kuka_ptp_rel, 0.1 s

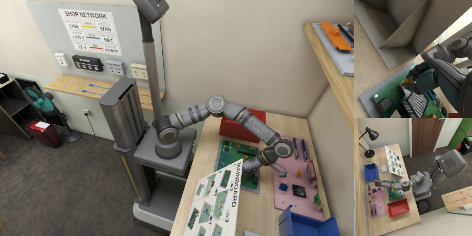R joints -34 64 -68 72 31 106 134, 458 -60 71, 0 -1 -100, -96 -26 1, 8, tips 12 28 104, 21 48 105, 5 50 105. Torso joints 533. Base. Camera 313 -545 839, -25 68 -69, 95 32 -3

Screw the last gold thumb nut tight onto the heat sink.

GRIP(0.0)
